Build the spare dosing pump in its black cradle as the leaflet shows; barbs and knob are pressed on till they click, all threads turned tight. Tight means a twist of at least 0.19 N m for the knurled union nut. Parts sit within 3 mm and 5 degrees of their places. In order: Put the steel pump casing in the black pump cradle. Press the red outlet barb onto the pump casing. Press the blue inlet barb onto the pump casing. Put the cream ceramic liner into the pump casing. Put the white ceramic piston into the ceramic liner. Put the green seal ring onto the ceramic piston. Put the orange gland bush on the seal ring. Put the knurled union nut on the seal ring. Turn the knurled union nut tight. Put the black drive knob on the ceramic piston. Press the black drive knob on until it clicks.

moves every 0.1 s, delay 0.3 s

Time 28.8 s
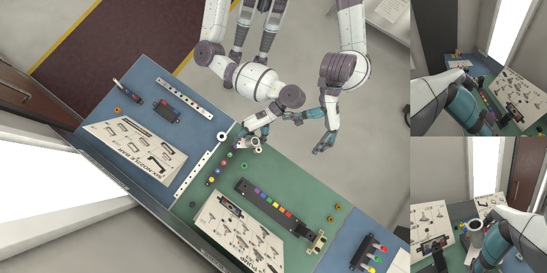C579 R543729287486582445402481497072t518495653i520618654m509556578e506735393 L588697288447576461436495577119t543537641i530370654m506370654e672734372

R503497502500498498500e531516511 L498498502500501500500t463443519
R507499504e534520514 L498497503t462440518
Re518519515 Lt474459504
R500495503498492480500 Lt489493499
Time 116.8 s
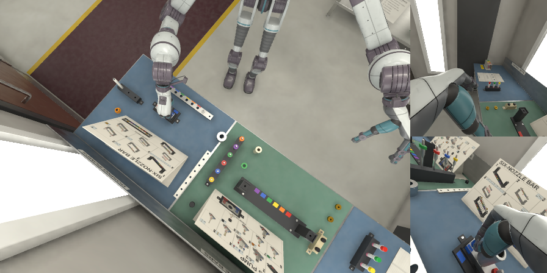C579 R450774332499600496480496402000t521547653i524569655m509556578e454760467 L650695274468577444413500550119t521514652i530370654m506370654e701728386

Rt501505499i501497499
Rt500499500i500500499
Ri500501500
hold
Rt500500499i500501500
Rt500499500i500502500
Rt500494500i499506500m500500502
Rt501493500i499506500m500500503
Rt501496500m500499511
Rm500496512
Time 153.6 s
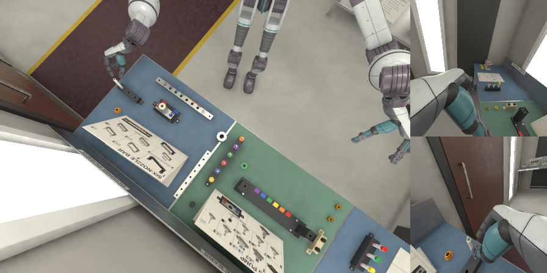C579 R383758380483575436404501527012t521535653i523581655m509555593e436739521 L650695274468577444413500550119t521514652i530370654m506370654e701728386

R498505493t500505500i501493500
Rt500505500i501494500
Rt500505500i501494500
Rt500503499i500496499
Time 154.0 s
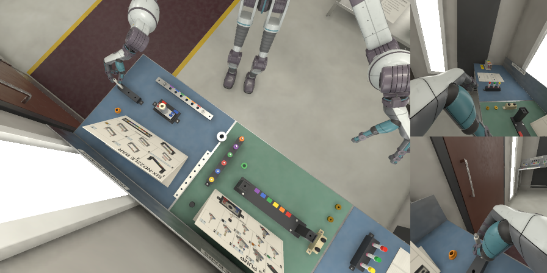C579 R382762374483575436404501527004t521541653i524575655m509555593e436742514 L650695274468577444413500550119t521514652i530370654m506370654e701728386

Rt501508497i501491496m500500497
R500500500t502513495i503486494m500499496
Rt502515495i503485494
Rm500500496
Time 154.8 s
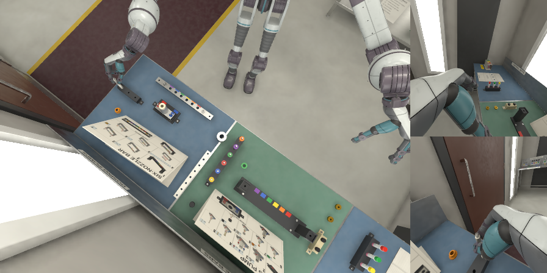C579 R382762374483575436404501527000t521544653i525571655m509554588e436742513 L650695274468577444413500550119t521514652i530370654m506370654e701728386

Rm500500496
hold
Rm500501497
hold
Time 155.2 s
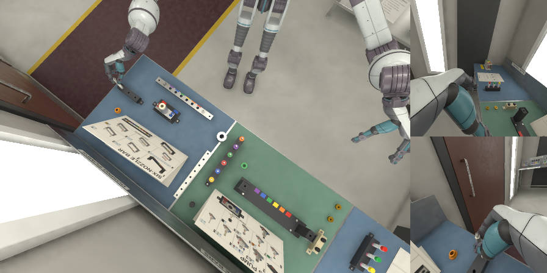C579 R382762374483575436404501527000t521544653i525571655m509554583e436742513 L650695274468577444413500550119t521514652i530370654m506370654e701728386

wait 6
R500490500e495493500
R500479500
R500471500
R502469500501499500500
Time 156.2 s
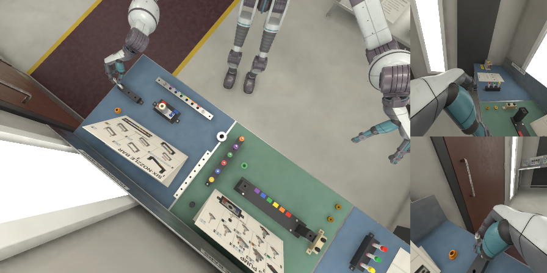C579 R382762374483575436404501527000t521544653i525571655m509555580e436742513 L650695274468577444413500550119t521514652i530370654m506370654e701728386

R508466496501497500500t503514495m500501499e488486496
R517465491500495500500e488485495
R524464488500493500500e489486492
R530461485500492500500e489487489
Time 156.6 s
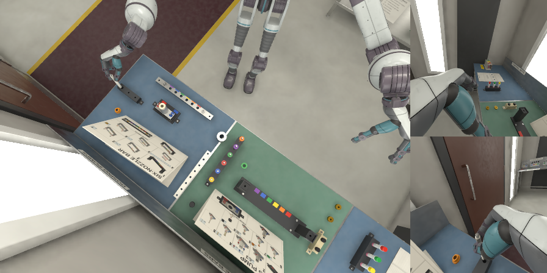C579 R382751374483575436404500527000t521544653i525571655m509555580e433738513 L650696274468577445413500550119t521514652i530370654m506370654e701728387

R536467482500491500500e490489486
R540473480500491500500e492492483
R543483478500491499500e495498481
R545492477500490499500e499503479
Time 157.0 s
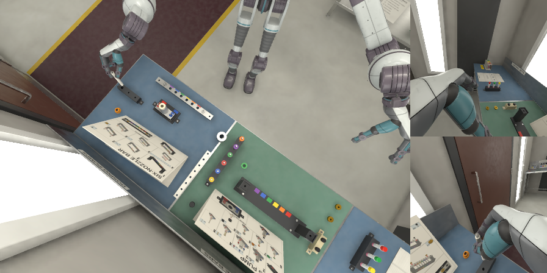C579 R392735369488575435402500518000t522544652i525571655m509556579e428732509 L650695274468577444413500550119t521514652i530370654m506370654e701728386

R547497476500490500500e502507478
R547498476499491500500e504509476
R544500478499492499500e505510477
R539500481500493499500e504509479
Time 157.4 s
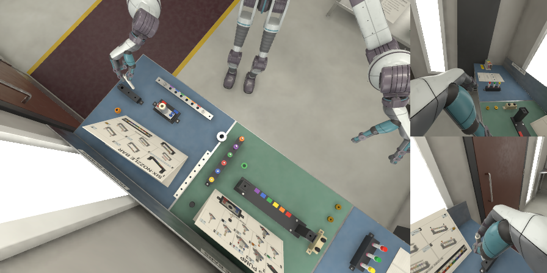C579 R411727360497575434400500504000t522544652i525571655m509556579e426731501 L650696274468577445413500550119t521514652i530370654m506370654e701728386

R529499486500494500500e504507483
R519500491500495500500e503505490
R510500495t504514496
hold
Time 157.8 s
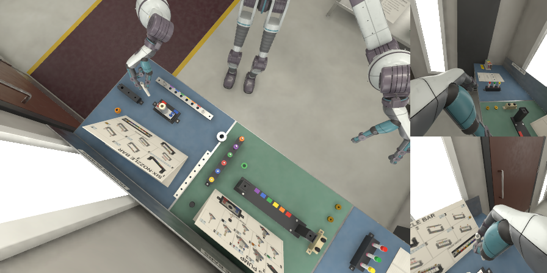C579 R430727351505575434400500493000t522544652i525571655m509556579e428735490 L650695274468577444413500550119t521514652i530370654m506370654e701728386

hold
hold
R500500500
hold
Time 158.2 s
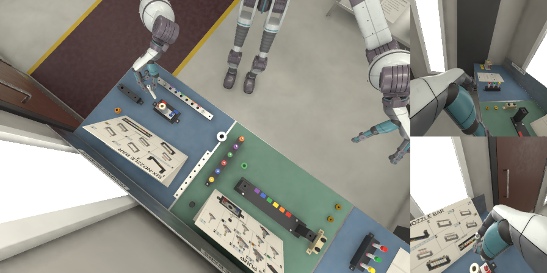C579 R436727348507575434401500489000t523544653i525571655m509556579e429736487 L650695274468577444413500550119t521514652i530370654m506370654e701728386

hold
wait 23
R505503494501500500500
R511507487
R515510482502500500500
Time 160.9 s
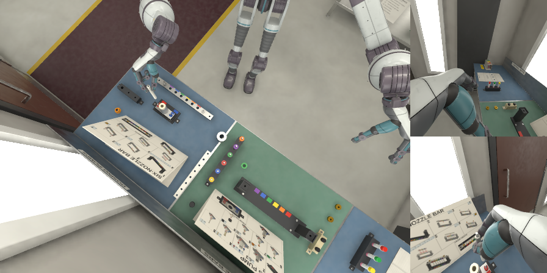C579 R436727348508575434401500488000t523544653i525571655m509556579e429736487 L650695274468577444413500550119t521514652i530370654m506370654e701728386

R515511480503500501500
R512511485
R507511492
R503510498e502502500
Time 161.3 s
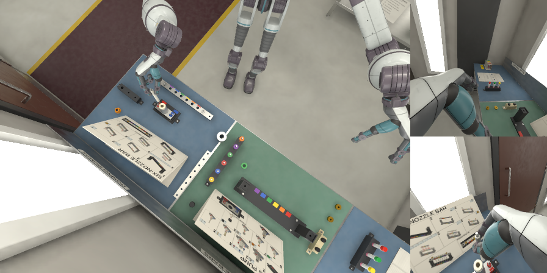C579 R440730344508576436401500489000t523544653i525571654m509556579e431739481 L650695274468577444413500550119t521514652i530370654m506370654e701728386

R500509501
R499506501
hold
hold
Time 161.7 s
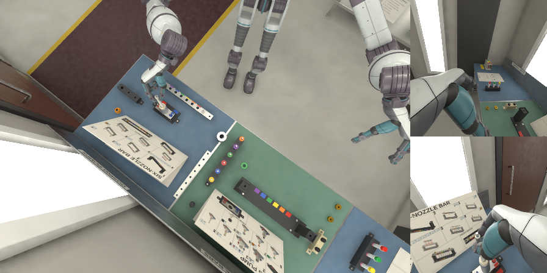C579 R443735339507577437401500488000t523544653i525571654m509556579e434742476 L650696274468577444413500550119t521514652i530370654m506370654e701728386

hold
hold
hold
hold
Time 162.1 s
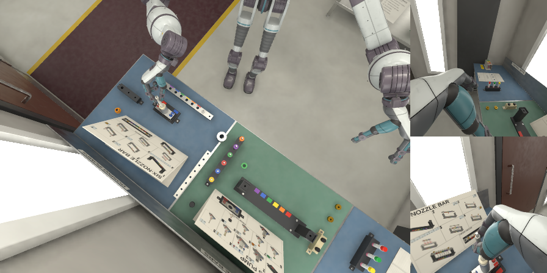C579 R443736340507577437401500488000t523544653i525571654m509556579e434742477 L650695274468577444413500550119t521514652i530370654m506370654e701728386

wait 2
R500507500t501515496i501487496
R500516500
R500524500
R500526500e504506509
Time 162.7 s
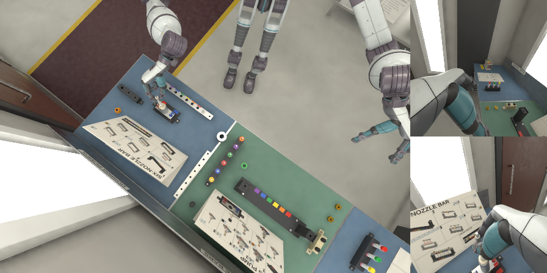C579 R443736340507577437401500488000t523544653i525571654m509556579e434742477 L650695274468577444413500550119t521514652i530370654m506370654e701728386

R500526500i503485495e504505509
R500525501t502510497i502489497e505506508
R500519501t501503499i501496499e504505506
R501513501t500499500i499500500
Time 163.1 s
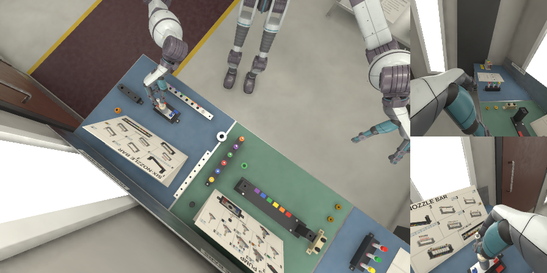C579 R443745339507577437401500488000t522544653i524572655m509556579e436745480 L650696274468577444413500550119t521514652i530370654m506370654e701728386

R500505500i499501500
hold
Rt500499500i500501500
Rt501497500i500503499
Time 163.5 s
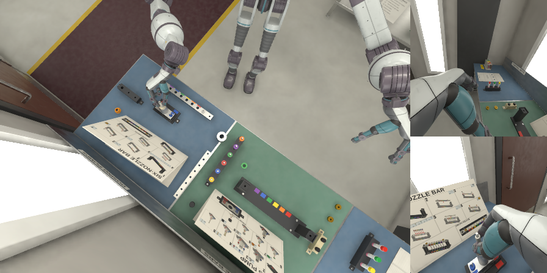C579 R443753340507577437401500488001t522543653i524572655m509556579e437747483 L650695274468577444413500550119t521514652i530370654m506370654e701728386

Rt500493500i499507499m500498503
Rt500493500i499508499m500499505
Rm500499509
Rt500498500i500502500m500500506
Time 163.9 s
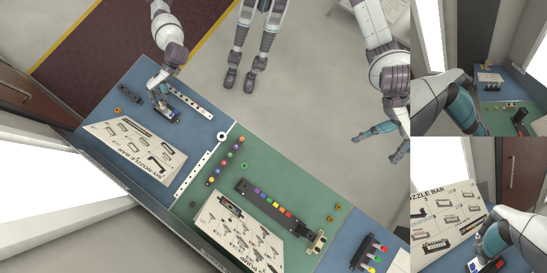C579 R443754340507577437401500488004t522541653i524574655m509556579e437747483 L650695274468577444413500550119t521514652i530370654m506370654e701728386

Rm500500503
Rm500500503
hold
Rm500500503
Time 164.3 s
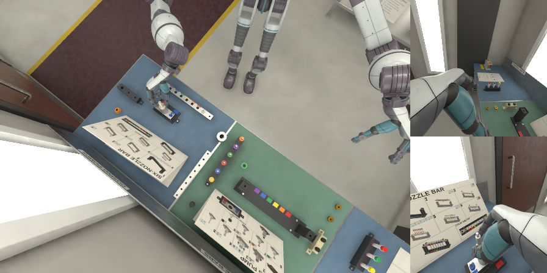C579 R443754340507577437401500488013t522535653i523582654m509555587e437747483 L650695274468577444413500550119t521514652i530370654m506370654e701728386

Rm500500503
hold
Rm500500502
hold
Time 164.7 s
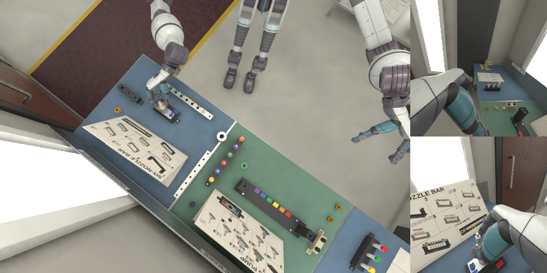C579 R443754340507577437401500488013t521535653i523582655m509554590e437747483 L650695274468577444413500550119t521514652i530370654m506370654e701728386

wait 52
Li498500500m500515500
Li495500499m500548488
Li493500499m502569459
Li494500499m503556442
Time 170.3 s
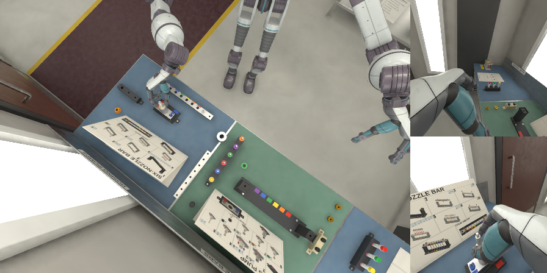C579 R443754340507577437401500488013t521535653i523581655m509554592e437747483 L650695274468577444413500550119t521514652i530370654m506370654e701728386

Lm503527453
hold
hold
Lm500500498
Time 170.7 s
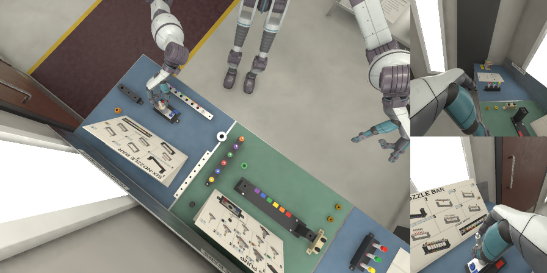C579 R443754340507577437401500488013t521535653i523581655m509554592e437747483 L650695274468577444413500550084t521514652i523375654m508443606e701728386

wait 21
R500499501 L499501500t500498501i499501500
R499494508 L493507500500501500500t500490502i500504500
R497489516 L486514500500503500500t500487502i500507500
R491485526500502500500 L476523500501504500500t500486501i500507499
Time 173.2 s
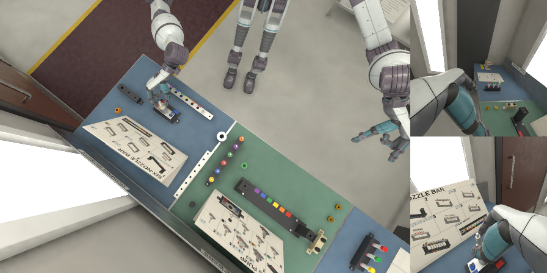C579 R443754340507577437401500488013t521535653i523581655m509554592e437747483 L650695274468577444413500550083t521514652i522376654m509446593e701728386

R484483534500504499500e486482528 L469529500501505499500t500489500
R473484537501507499500e485478532 L464534499500507499500t500491500i500506499
R466486537501509500500e487478533 L462537499500507500500t500491500i500508500
R463488537500509500500e490480534 L462537499500507500500t500491496i500510496
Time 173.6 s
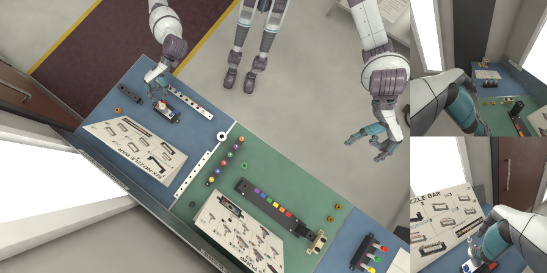C579 R440749348506577436400500490013t522535653i523581655m509554592e435744489 L642703274466577447416499554063t522499654i522387655m509446593e698731387

R464490537500509500500e492481534 L462539499501507500500t500491491i500510490
R463488537500510500500e494482532 L461537498500507500500t502491487i502510486
R463486537500510500500e497484530 L462536498500507500500t502492486i503509485
R463489537501510500500e501490529 L462540499501507499500t502495490i502504492
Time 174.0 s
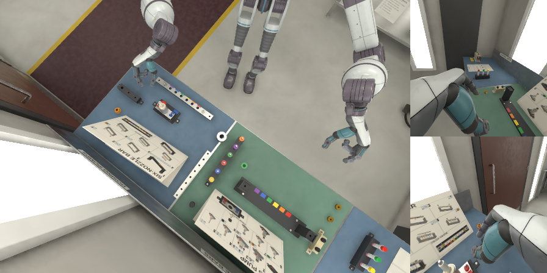C579 R426743364499577436400500502013t522535653i523581655m509554592e429735504 L626719274461578451422500562045t522487652i522397653m509446593e693739389

R463488537501510501500e504494527 L462537499500507499500t501494492i501503495
R463488537500511501500e507498525 L462537499500507500500t500493495i498498506
R464489537500511500500e509501522 L462539499501507500500t501487495i500506504m500500497
R464488537500510500500e510503520 L462537499500507500500t500501500i501502498m499500500
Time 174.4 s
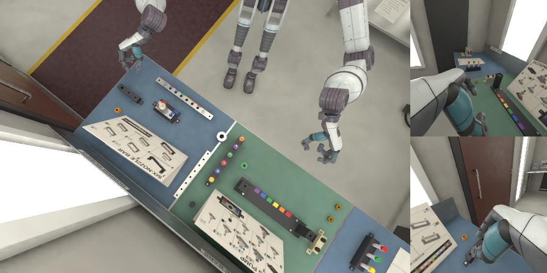C579 R409737380490577437401501517013t522535653i523581655m509554592e428729518 L609735273457579456429500570030t524478636i524408637m509446593e686746390

R464489536501510501500e509504518 L461537499500507500500t500503501i501501494m500500501
R466491534501509501500e509505514 L461539499500507500500i500498495
R469490529500508500500e507503511 L462536498500507500500i500500499
R477493523500507500500 L462537499500506500500
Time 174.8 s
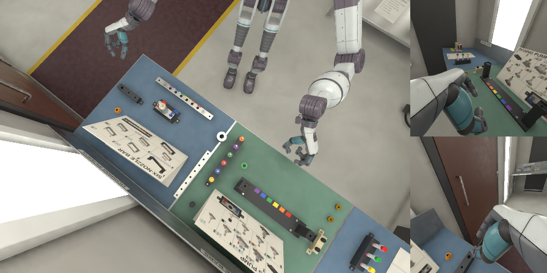C579 R393732396481577439405501531013t522535653i523581655m509554592e432729528 L592752273453579461437500577021t525470632i525411638m508446592e678751391

R485495516500505501500 L463537499500506500500e479509500
R492497507 L465535499501506500500e481507499
R497499502 L469530499500506500500e482505499
L477524499500505499500
